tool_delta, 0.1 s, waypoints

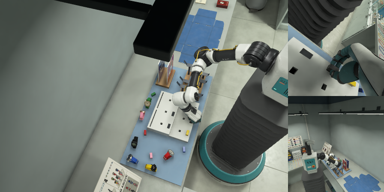R 202 1338 587, -10 99 -6, 94 7 -35, 9, tips 15 34 124, 24 59 125, 6 59 125, -10 42 56, -22 42 51. Base. Camera 1397, -6 87 49, 100 7 0

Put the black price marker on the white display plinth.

R499498504490505500491t501512497i499494498m500495498r500499501l500500500 B500500500
